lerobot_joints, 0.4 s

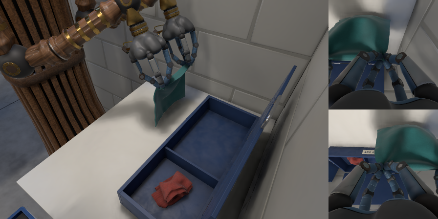R joints -14 4 -33 116 -18 -100 -3, 527 77 229, 45 -1 -89, 64 70 32, 8, tips 0 -13 179, 14 0 178, 0 14 179, -14 0 178. L joints 32 -14 -23 132 0 -93 -56, 529 268 229, 45 -1 -89, -63 71 -32, 6, tips 0 13 179, 16 0 178, 0 -13 178, -14 -1 180. Torso joints 601. Base. Camera 879 -431 667, -40 61 -68, 83 56 1
{"right_j1.pos": -13.7, "right_j2.pos": 4.2, "right_j3.pos": -33.0, "right_j4.pos": 115.9, "right_j5.pos": -17.6, "right_j6.pos": -100.0, "right_j7.pos": -3.4, "right_grip.pos": 4, "right_thumb_x.pos": 0.0, "right_thumb_y.pos": -13.2, "right_thumb_z.pos": 178.6, "right_index_x.pos": 13.6, "right_index_y.pos": 0.5, "right_index_z.pos": 178.1, "right_middle_x.pos": 0.1, "right_middle_y.pos": 14.4, "right_middle_z.pos": 178.9, "right_ring_x.pos": -14.1, "right_ring_y.pos": 0.3, "right_ring_z.pos": 178.4, "left_j1.pos": 31.8, "left_j2.pos": -14.0, "left_j3.pos": -22.9, "left_j4.pos": 132.5, "left_j5.pos": -0.3, "left_j6.pos": -93.1, "left_j7.pos": -56.0, "left_grip.pos": 3, "left_thumb_x.pos": 0.0, "left_thumb_y.pos": 12.7, "left_thumb_z.pos": 179.4, "left_index_x.pos": 15.5, "left_index_y.pos": -0.2, "left_index_z.pos": 177.9, "left_middle_x.pos": -0.1, "left_middle_y.pos": -13.2, "left_middle_z.pos": 178.4, "left_ring_x.pos": -13.9, "left_ring_y.pos": -0.8, "left_ring_z.pos": 179.7, "t1.pos": 601.1, "forward.pos": 0.0, "left.pos": 0.0, "turn_left.pos": 0.0}

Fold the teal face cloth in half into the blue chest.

{"right_j1.pos": -13.3, "right_j2.pos": 4.9, "right_j3.pos": -32.6, "right_j4.pos": 116.3, "right_j5.pos": -17.9, "right_j6.pos": -100.5, "right_j7.pos": -4.2, "right_grip.pos": 0, "right_thumb_x.pos": 0.0, "right_thumb_y.pos": 10.9, "right_thumb_z.pos": 162.4, "right_index_x.pos": -19.0, "right_index_y.pos": -0.2, "right_index_z.pos": 154.0, "right_middle_x.pos": -0.2, "right_middle_y.pos": -20.6, "right_middle_z.pos": 153.5, "right_ring_x.pos": 19.0, "right_ring_y.pos": -0.2, "right_ring_z.pos": 154.1, "left_j1.pos": 31.2, "left_j2.pos": -12.4, "left_j3.pos": -23.9, "left_j4.pos": 132.5, "left_j5.pos": -0.6, "left_j6.pos": -93.9, "left_j7.pos": -54.9, "left_grip.pos": 0, "left_thumb_x.pos": 0.0, "left_thumb_y.pos": -12.8, "left_thumb_z.pos": 162.3, "left_index_x.pos": -17.4, "left_index_y.pos": 0.2, "left_index_z.pos": 154.8, "left_middle_x.pos": 0.5, "left_middle_y.pos": 20.7, "left_middle_z.pos": 153.8, "left_ring_x.pos": 22.1, "left_ring_y.pos": 0.3, "left_ring_z.pos": 152.8, "t1.pos": 601.2, "forward.pos": -0.1, "left.pos": 0.0, "turn_left.pos": 0.0}
